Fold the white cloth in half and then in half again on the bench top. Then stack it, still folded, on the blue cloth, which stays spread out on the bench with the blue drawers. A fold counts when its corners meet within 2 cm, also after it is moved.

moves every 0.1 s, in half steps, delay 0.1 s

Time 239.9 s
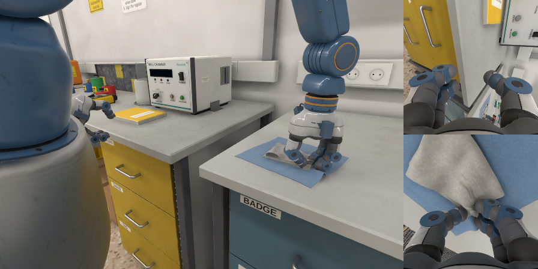C520 R559556362496600500600504502010t500484612i515516615m485516615e522436348 L425545408552557563537418544040t500532616i515470617m485470617e330475369

R500498500499500510500t500498501i500501501m500501501
R502498498499500518500t500495503i500504502m500504502
R502498498501500524500t500493503i500506502m500506502
R502494498501500526500t500494503i500506502
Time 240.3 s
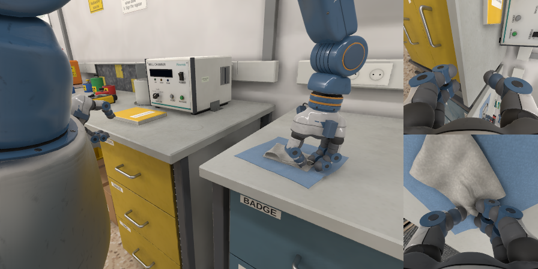C520 R559556362484599500599516502015t500481614i515518616m485518616e525439347 L425545408552557563537418544040t500532616i515470617m485470617e330475369

R502492498499500522500i500505502m500504501
R502492500499500514500i500505502
R500488500500500504500i500503501
R498486500500500494500i500501500
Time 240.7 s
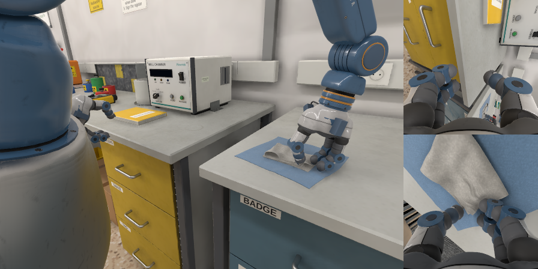C520 R559554362473596499596527502023t500477616i515523617m485522617e527442345 L425545408552557563537418544040t500532616i515470617m485470617e330475369

R498482500501500488500i500499500
R498480500501500486500
R500480498501500488500
R500482500500500492500
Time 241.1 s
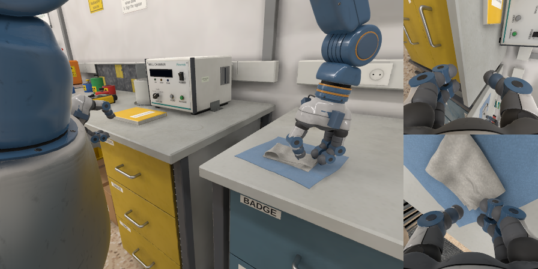C520 R559550362482598500598518502023t500477616i515522617m485522617e524435345 L425545408552557563537418544040t500532616i515470617m485470617e330475369

hold
hold
R502500500500498498500
R508500502500490494500t500497500i500502500m500502500
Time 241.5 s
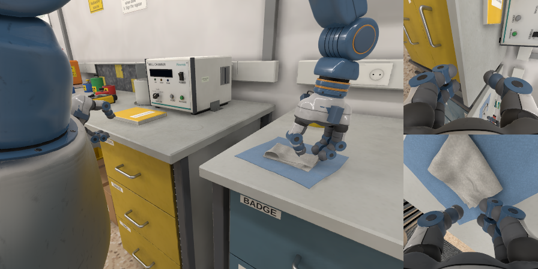C520 R559548362484599500599516503022t500477616i515522617m485522617e523434345 L425545408552557563537418544040t500532616i515470617m485470617e330475369

R516500507501482490500
R521500511503478486500t500498500
R527500514503478486500
R525504511503478486500
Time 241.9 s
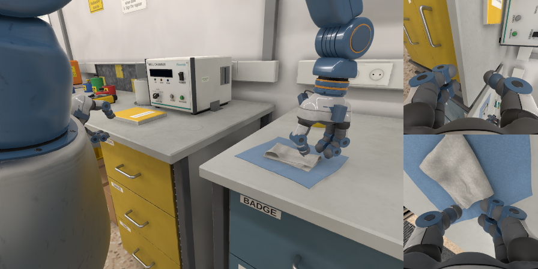C520 R563549364493600499598507518026t500475616i515524617m485523617e522434346 L425545408552557563537418544040t500532616i515470617m485470617e330475369

R519512511503478486500
R512516507501480488500
R506516502500486492500
R502516500500492502500
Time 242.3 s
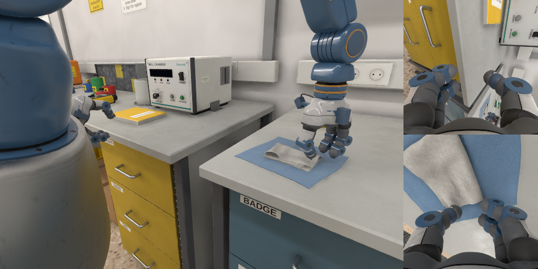C520 R566552366502600500595498531027t500475616i515524617m485524617e523435347 L425545408552557563537418544040t500532616i515470617m485470617e330475369

R498516498497498510500
R498510496498500508500
hold
hold
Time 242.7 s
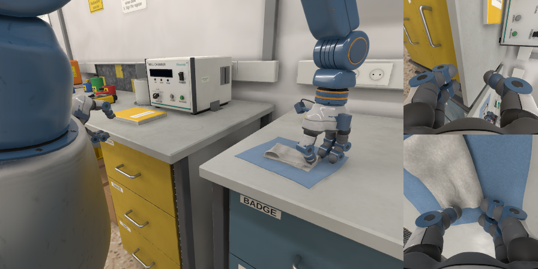C520 R566554366497600499594503533027t500475616i515524617m485524617e524438347 L425545408552557563537418544040t500532616i515470617m485470617e330475369

hold
R500504500498500502500
R500508500498500504500
R498508500
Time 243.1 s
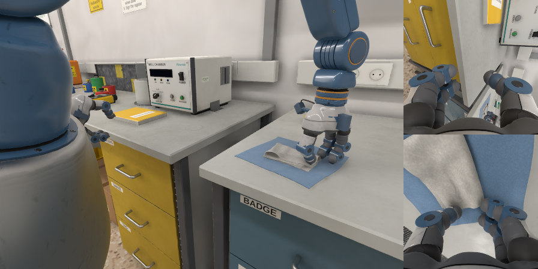C520 R566555366496600498594505533027t500475616i515524617m485524617e525440348 L425545408552557563537418544040t500532616i515470617m485470617e330475369

R500504500
R500502500
hold
hold
R500502500500500502500
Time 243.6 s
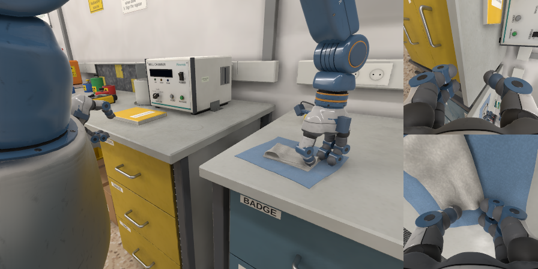C520 R566555366495600498594505533026t500475616i515524617m485524617e525440348 L425545408552557563537418544040t500532616i515470617m485470617e330475369

Rt500497500i500503500m500503500
R498502498500500502500t500495499i500506500m500504500
R494502498t500494499m500504500
R494500498i500506500
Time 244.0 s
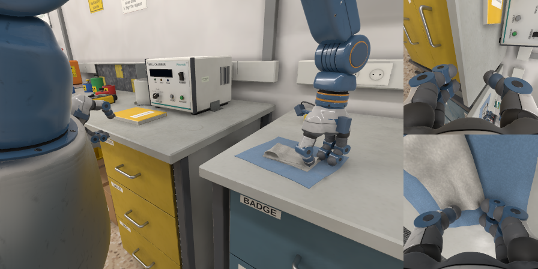C520 R566556366494600498594506533032t500472615i515526617m485526617e525440348 L425545408552557563537418544040t500532616i515470617m485470617e330475369

R494500498t500496500i500505501
Rt500499501i500504501
Rt500501500i500500501m500498499
Rt500504499i500497499m500496499
Rt500507498i500494499m500494498
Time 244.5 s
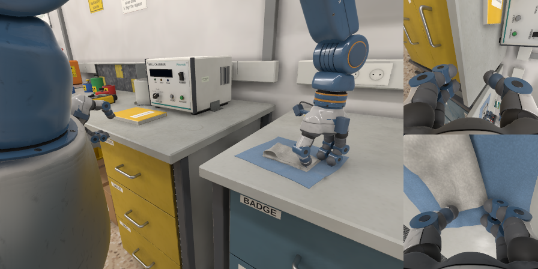C520 R565555365494600498594506533035t500470615i515528617m485527617e525440347 L425545408552557563537418544040t500532616i515470617m485470617e330475369

hold
Rm500496499
hold
Rt500500501m500500501
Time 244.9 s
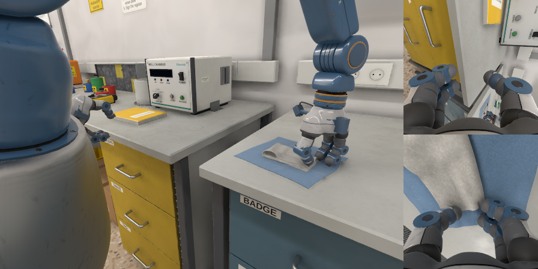C520 R565556365494600498594506533025t500475614i515524616m485522615e525440348 L425545408552557563537418544040t500532616i515470617m485470617e330475369

Rt500499501i500500501
Rt500498501i500501501
R498498498502500496500t500498501i500502501m500502501
R498496498505500488500t500496501i500504501m500505501
R496494498507500480500t500494501i500506501m500507501
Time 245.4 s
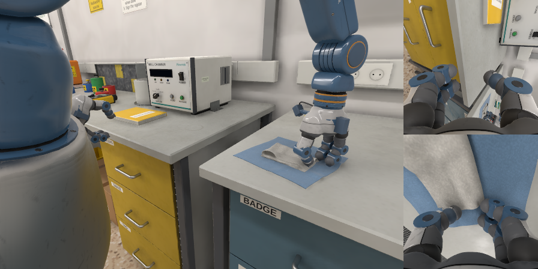C520 R565555365498600500594502533028t500474615i515525617m485524617e524438347 L425545408552557563537418544040t500532616i515470617m485470617e330475369

R496492498510500473500i500506501m500507501
R496490500509500475500m500505500
R498486498507500480500
R498484498503500488500
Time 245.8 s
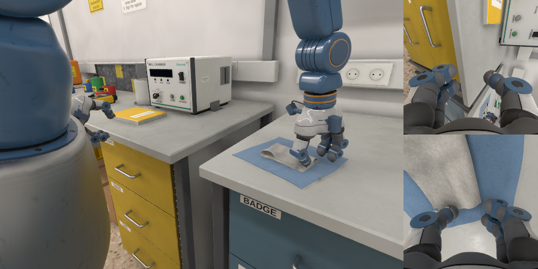C520 R564553365516599506593483532038t500469616i515530618m485530617e521432346 L425545408552557563537418544040t500532616i515470617m485470617e330475369

R500480500
R500478502500498500500
R500476502500494502500
R494478500498484506500
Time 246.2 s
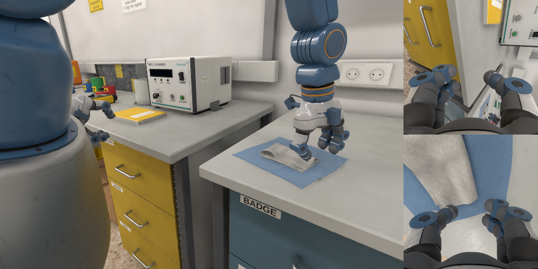C520 R564549365517598507592482534039t500468616i515530618m485530617e519428345 L425545408552557563537418544040t500532616i515470617m485470617e330475369

R490478497496476508500
R482480497498472506500
R474484497500470502500
R470490492500470500500
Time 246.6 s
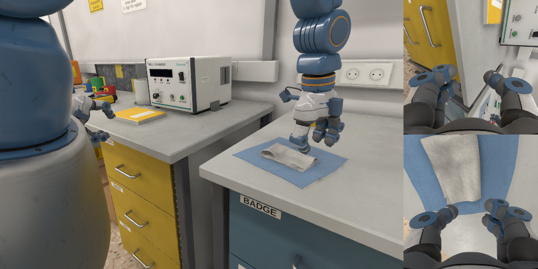C520 R560545365512599508584486552039t500468616i515530618m485530617e518424341 L425545408552557563537418544040t500532616i515470617m485470617e330475369

R471494490500472500500
R475496491500478500500
R482498491500486500500
R488500495
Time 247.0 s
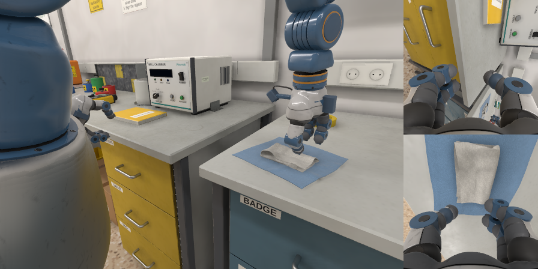C520 R555544363511599510574486566039t500468616i515530618m485530617e518422338 L425545408552557563537418544040t500532616i515470617m485470617e330475369

hold
hold
R496502498500514500500t500501500i500498500m500499500
R490504495500530500500t500505500i500494500m500495500
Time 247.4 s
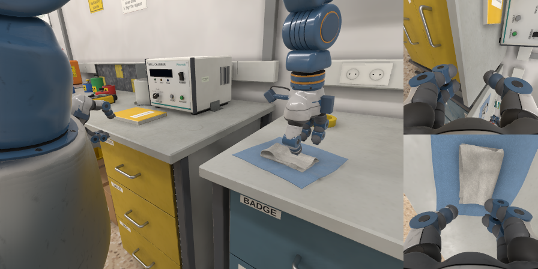C520 R554544362511599509576486563039t500468616i515530618m485530617e517421338 L425545408552557563537418544040t500532616i515470617m485470617e330475369

R484506495500536500500
R482506495500536498500t500505500i500494500
R480506493500536498500t500505500i500494500m500495500
R478508493500536500500t500505500m500495500
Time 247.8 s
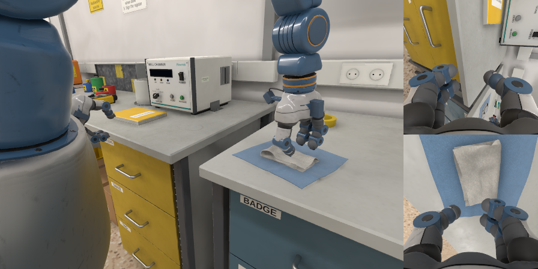C520 R550545361514599506590485540029t500474616i515524618m485526617e514421343 L425545408552557563537418544040t500532616i515470617m485470617e330475369

R476510493500536500500m500495500
R476510491500536498500t500502499i500497498m500498499
R478512491500536498500t500501500i500499499m500498500
R480514493500536498500
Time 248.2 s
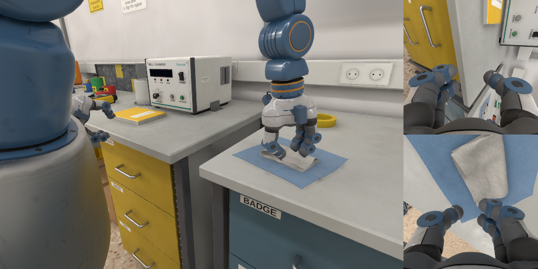C520 R545548360516599502598484514022t500477615i515521617m485522617e511422349 L425545408552557563537418544040t500532616i515470617m485470617e330475369

R486516495500536498500
R490516497500536500500
R496516500500536500500
R498514500500534498500
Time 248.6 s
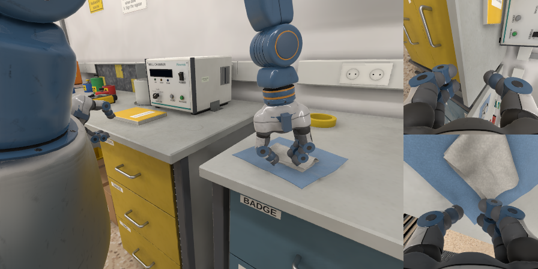C520 R543551359516599498598483486021t500477616i515521617m485521617e508425354 L425545408552557563537418544040t500532616i515470617m485470617e330475369

R498512500500524498500
R500510498500512500500
R500506498
hold
